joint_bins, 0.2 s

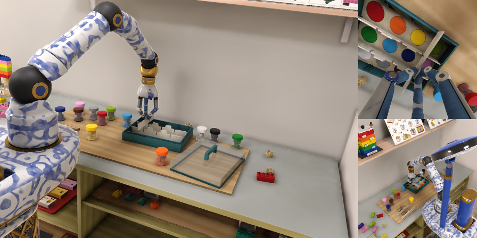R joints 17 49 10 80 -12 53 -98, 590 -116 101, -4 -3 -100, -7 100 -3, 0, tips 0 -8 147, 6 5 145, -5 5 146. Torso joints 576. Base. Camera -629 -697 625, 88 31 -36, 36 -93 10

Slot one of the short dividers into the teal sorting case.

127 129 127 127 127 127 129 26 128 128 128 128 128 128 128 128 128 128 128 128 128
